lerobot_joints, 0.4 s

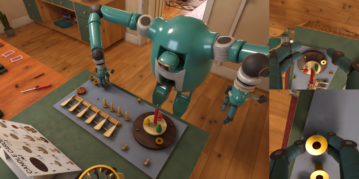R joints 73 97 -89 124 91 -55 21, 321 -354 29, -5 13 -99, 94 35 0, 11, tips 0 -14 145, 12 13 146, -12 15 146. L joints 91 96 -56 110 -70 102 49, 392 365 306, 0 0 -100, 99 17 0, 50, tips 0 34 145, 12 -33 147, -12 -33 147. Torso joints 466. Base. Camera 946 321 850, -59 -41 -69, -58 81 0
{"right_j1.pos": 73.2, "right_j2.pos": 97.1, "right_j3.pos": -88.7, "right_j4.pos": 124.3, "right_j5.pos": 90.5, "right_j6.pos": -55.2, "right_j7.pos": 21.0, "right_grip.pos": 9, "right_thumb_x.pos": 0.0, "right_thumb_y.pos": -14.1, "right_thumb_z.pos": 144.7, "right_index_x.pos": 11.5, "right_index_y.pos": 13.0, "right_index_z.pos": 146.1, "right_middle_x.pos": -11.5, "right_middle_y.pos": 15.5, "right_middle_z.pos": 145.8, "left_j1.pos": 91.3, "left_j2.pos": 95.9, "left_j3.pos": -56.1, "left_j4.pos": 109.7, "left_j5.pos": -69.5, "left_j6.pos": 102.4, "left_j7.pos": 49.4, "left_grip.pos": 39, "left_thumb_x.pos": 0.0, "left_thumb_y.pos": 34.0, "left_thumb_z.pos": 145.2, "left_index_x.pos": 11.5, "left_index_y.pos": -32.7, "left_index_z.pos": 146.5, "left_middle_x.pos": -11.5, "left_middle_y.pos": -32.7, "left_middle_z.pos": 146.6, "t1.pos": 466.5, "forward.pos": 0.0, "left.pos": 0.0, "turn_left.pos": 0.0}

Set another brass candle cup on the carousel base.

{"right_j1.pos": 75.2, "right_j2.pos": 97.4, "right_j3.pos": -87.1, "right_j4.pos": 125.6, "right_j5.pos": 92.1, "right_j6.pos": -57.9, "right_j7.pos": 22.4, "right_grip.pos": 0, "right_thumb_x.pos": 0.0, "right_thumb_y.pos": -8.1, "right_thumb_z.pos": 142.7, "right_index_x.pos": 11.5, "right_index_y.pos": 8.0, "right_index_z.pos": 145.1, "right_middle_x.pos": -11.5, "right_middle_y.pos": 10.5, "right_middle_z.pos": 144.8, "left_j1.pos": 91.3, "left_j2.pos": 95.8, "left_j3.pos": -56.1, "left_j4.pos": 109.7, "left_j5.pos": -69.5, "left_j6.pos": 102.4, "left_j7.pos": 49.4, "left_grip.pos": 40, "left_thumb_x.pos": 0.0, "left_thumb_y.pos": 34.3, "left_thumb_z.pos": 145.2, "left_index_x.pos": 11.5, "left_index_y.pos": -33.3, "left_index_z.pos": 146.5, "left_middle_x.pos": -11.5, "left_middle_y.pos": -33.3, "left_middle_z.pos": 146.6, "t1.pos": 466.6, "forward.pos": 0.0, "left.pos": -0.2, "turn_left.pos": 0.0}
